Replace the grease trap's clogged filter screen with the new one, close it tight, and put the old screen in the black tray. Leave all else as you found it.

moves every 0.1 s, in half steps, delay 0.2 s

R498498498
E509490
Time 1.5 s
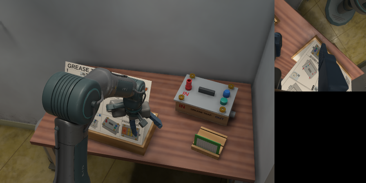C546 R489750433500600499402500479090e460623366

E532464
E563430
E591400
E604386
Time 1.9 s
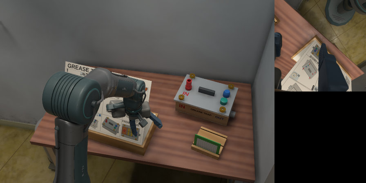C546 R489750433500600499402500479090e460623367

E598393
E574419
hold
hold
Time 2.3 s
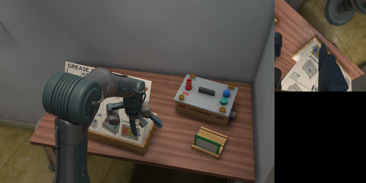C546 R489750433500600499402500479090e460623367

hold
hold
hold
hold
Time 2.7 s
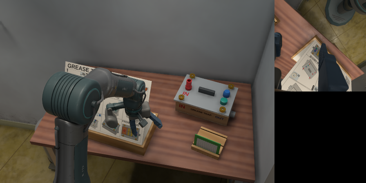C546 R489750433500600499402500479090e460623367

hold
R519496508500498500500
R543496521500496500460
R568498537500496500460
R582498547500498500460
R593496552502500499460
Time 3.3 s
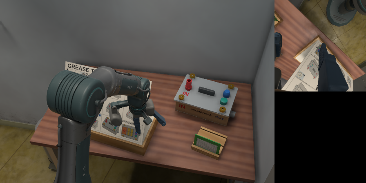C546 R496750437499600499403499477087e464626371

R595496551502502499474
R595496551500504498500
R593496552500506498500
R593498553500506498500
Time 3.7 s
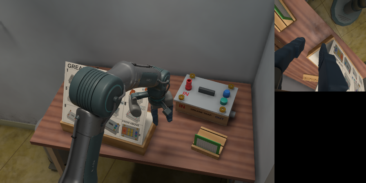C546 R515750448499600499402499478040e474633380

R593496552502508498500
R593496553502508498500
R594496552502510498500
R591498550500512498500
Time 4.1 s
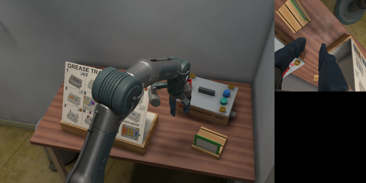C546 R537750461499600499401499484040e485644389

R586498545500516498500
R564498536502518498500
R542498522502522498500
R517496509
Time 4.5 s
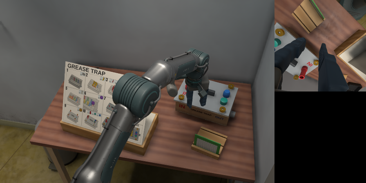C546 R552751469499600499400499494040e496658397

hold
R498496498
hold
hold
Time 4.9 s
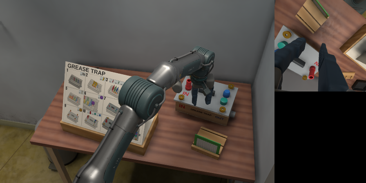C546 R554750471500600500400500500040e497660398

hold
hold
R496494496
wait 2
R498496496500502500500
hold
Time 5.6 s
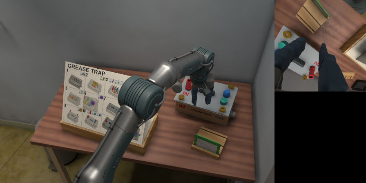C546 R554750471500600500400500500040e497660398

hold
B502499500
B510496500
B523492500
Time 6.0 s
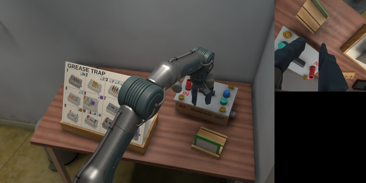C546 R554750470500600500400500501040e497659398

B536487500
B547482500
B555479500
R498498498 B561477500
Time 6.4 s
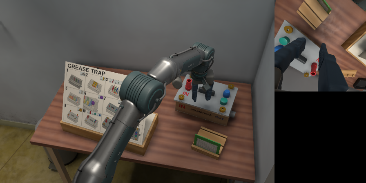C546 R556750481500600500400500501040e499660412

B563476500
B563476500
B559478500
B553481500
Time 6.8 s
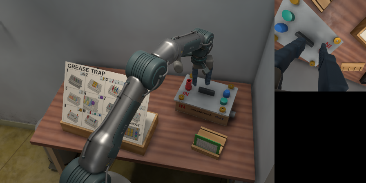C546 R560750508500600500400500501040e503660438

B544484500
B532488500
B519493500
hold
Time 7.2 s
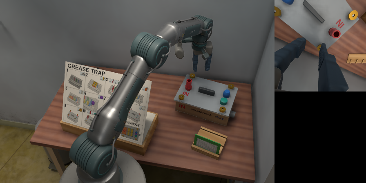C546 R563750529500600499400500501040e506659457

R498494494
hold
hold
hold
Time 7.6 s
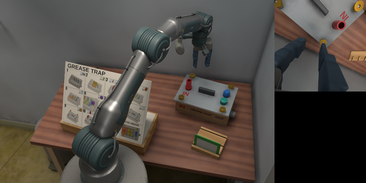C546 R563750531500600500400500501040e506659459

hold
hold
R514500490500518500500
R534504482500538500500
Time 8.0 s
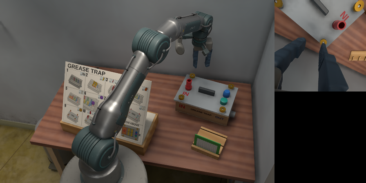C546 R563750532500600500400500501040e506660459

R567510467500544500500
R589512454500540500500
R601514448502538500500
R604514448502538499500
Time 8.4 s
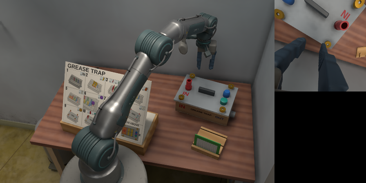C546 R573752528500600499403500524040e513664458

R601514449499538498500
R594516455499538498500
R567518468499538498500
R539518479502536499500
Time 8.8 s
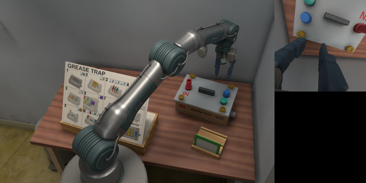C546 R596756517499600500414500552040e525677455

R512510489500522497500
R502500493
hold
R497496497500500500500
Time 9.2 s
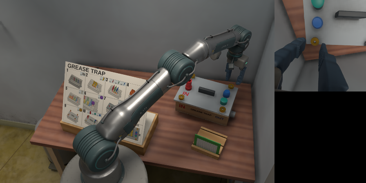C546 R602759515500600500424500565040e528681454

hold
hold
R496514495500500500495
R498530494502498499500
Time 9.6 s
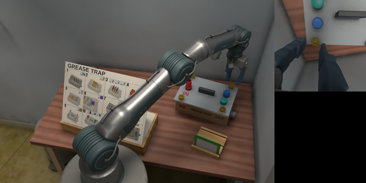C546 R602759515500600500424500565040e528682454

R498540494
R498538494
R496534495
R496528498
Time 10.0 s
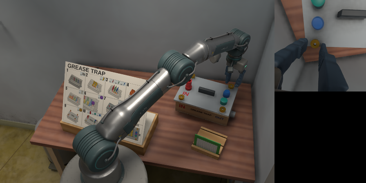C546 R602766514500600500424500565035e529682454

R496514498
hold
hold
hold
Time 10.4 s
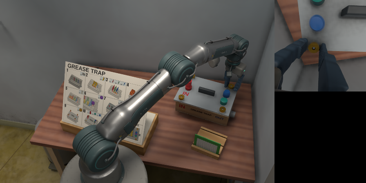C546 R601770514500600500424500565035e529683455

hold
R502496496500500500488
R503496492
hold
R496496495500492500500
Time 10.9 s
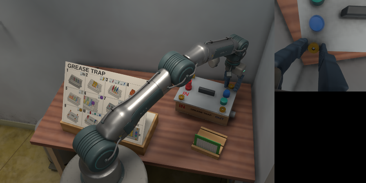C546 R602770514501600500424500565029e529684454

R495496491500452500500
R491496486500406500500
R493496483500380500500
R495496483499376498500
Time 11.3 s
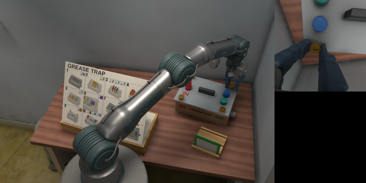C546 R602770513500600500412500547027e529682454

R499496482500376498500
R503496482498376498500
R507496483499376498500
R507496486499376497500
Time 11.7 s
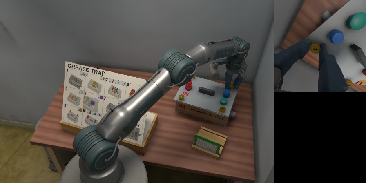C546 R602770510500600501407500463027e529680452

R510496488500376497500
R513496490500376497500
R513496494501374497500
R512496497500382498500
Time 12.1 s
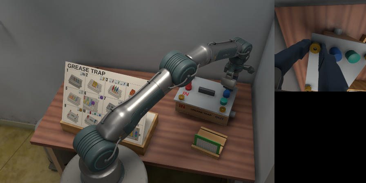C546 R604770508499600500468500405027e530682451

R508496498500424498500
R502496498500470498500
R499496497
hold
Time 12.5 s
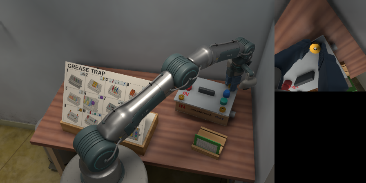C546 R606770508499600500533500406027e532684452

hold
R500496494501500498510
R501496492501500498508
hold
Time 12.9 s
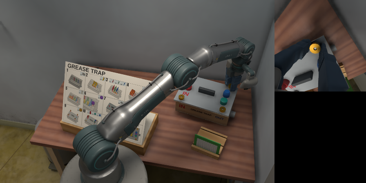C546 R606770508500600500534500406027e531684452

R496496492500508500500
R489498494500548500500
R482496496500594500500
R480496500502620500500
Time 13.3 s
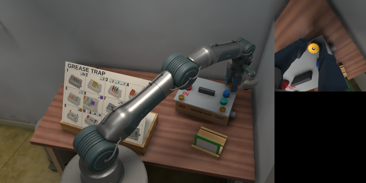C546 R605770507500600500513500401035e531682451

R480496502502624502500
R481498506500626502500
R482498510501626502500
R485496513500626500500
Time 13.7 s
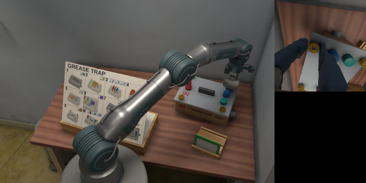C546 R602770508500600500441500419035e529679451

R489496512502624501500
R495496513501624503500
R498498514501626502500
R501498516500626500500
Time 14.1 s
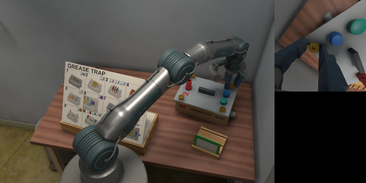C546 R600770511500600500400500494035e528680453

R504496513500618500488
R505496507500576500500
R504498495
R502496493502504499500
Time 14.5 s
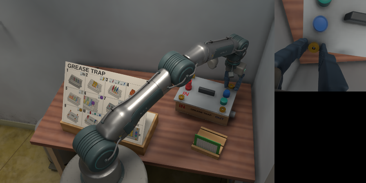C546 R602770514500600500423500564031e529685455

R496494496501492499500
R493494492500452500500
R491494487500406500500
R493494483500378500500
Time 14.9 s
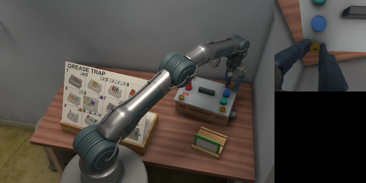C546 R602770513500600500418500557027e529684454

R495494483500374500500
R499494482500374498500
R503494482500376498500
R507494483499376498500
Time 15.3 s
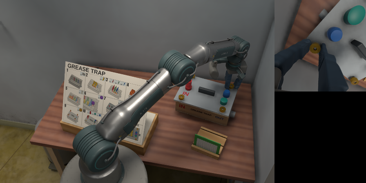C546 R601770510500600501403500474027e529680453

R507496486499374497500
R510496488500374497500
R511496491500374497500
R513494494501376497500
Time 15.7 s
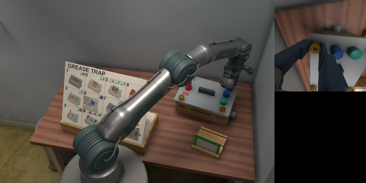C546 R604770508499600500468500405027e530681452

R512494497500384498500
R508496498500424498500
R502496498500468498500
hold
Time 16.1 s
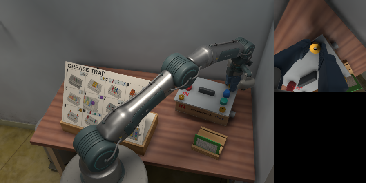C546 R606770508499600500531500405027e532684452

hold
R500494494501500498510
R501494492501500498508
hold
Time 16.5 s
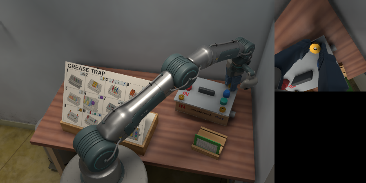C546 R606770508500600500534500406027e531684452

R496498492500508500500
R489498496500550500500
R482498496502594501500
R478496499502620500500
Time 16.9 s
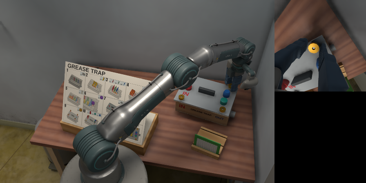C546 R606770507500600500522500402035e531682451

R480496500500624502500
R481496506500624502500
R484498509501624502500
R487496512501626502500
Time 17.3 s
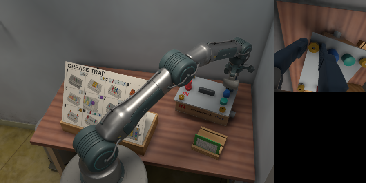C546 R602770508500600500441500419035e529679451

R491496513500626500500
R494496515500624500500
R496498515499624502500
R501498514502624502500
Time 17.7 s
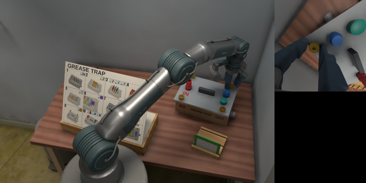C546 R601769511500600500400500493035e528680453

R504498512502618500488
R506496504502576499500
R503496498500532500500
hold
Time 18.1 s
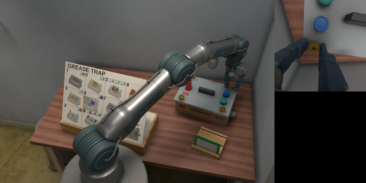C546 R602769514500600500423500564032e529684455

R496496495500492500500
R493496492502450499500
R492496488502404499500
R493496483500380500500
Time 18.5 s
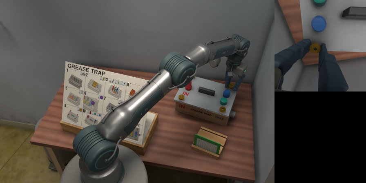C546 R602770513500600500412500548027e529684454

R495496483497376499500
R499496482498376498500
R503496482500374498500
R506496485501374498500
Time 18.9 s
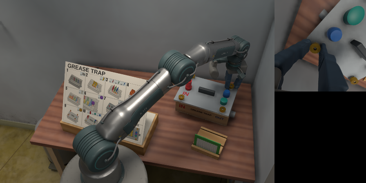C546 R601770510500600500403500474027e529680453

R507496486499376497500
R509496489500376497500
R511496491500374497500
R511496495501374497500
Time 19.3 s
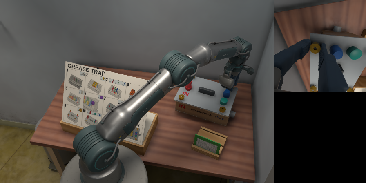C546 R604770508499600500468500405027e530681451

R512496497500384498500
R506496498500424498500
R500496498500468498500
hold
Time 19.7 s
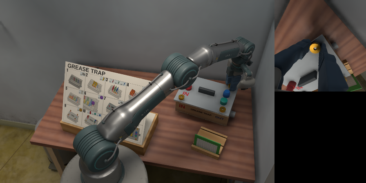C546 R606770508499600500532500405027e531684452

hold
R498496493500500500510
R499496491500500500508
hold
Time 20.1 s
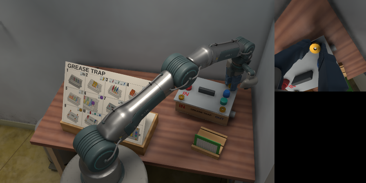C546 R606770508500600500534500406027e531684452

R498496495503508499500
R491498497502550501500
R485498495500594500500
R480498498500620500500
